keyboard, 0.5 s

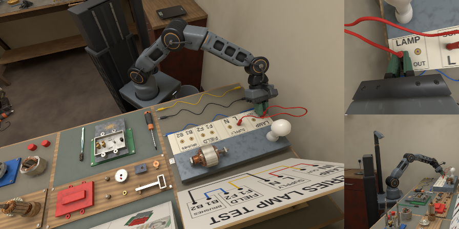R 335 569 398, 21 77 -61, -96 4 -28, 12. Base. Camera 643, -6 82 57, 100 8 0

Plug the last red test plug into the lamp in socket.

> d2 r14 s1 k1 l1 x11
